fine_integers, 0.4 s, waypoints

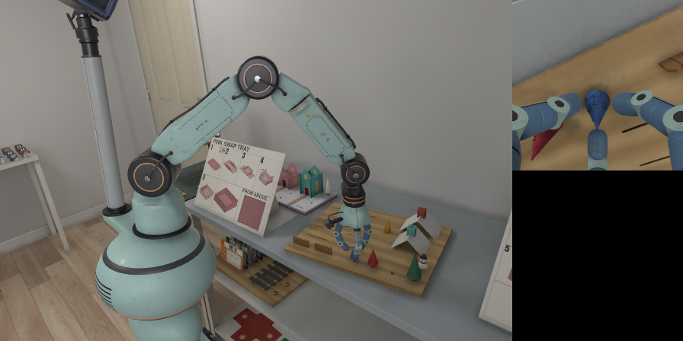R 365 -376 61, 0 0 -100, 70 71 0, 31, tips 0 -24 147, 20 12 147, -20 12 147. Base. Camera -400 -899 701, 59 72 -38, 74 -66 -10
36549,-37592,6099,-11959,-29013,17,3120,0,-2404,14693,2034,1156,14676,-2026,1164,14689,0,0,0

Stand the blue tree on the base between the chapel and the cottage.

36534,-37584,4754,-11967,-29028,27,3120,0,-2417,14693,2060,1157,14673,-1986,1117,14712,-3,13,0
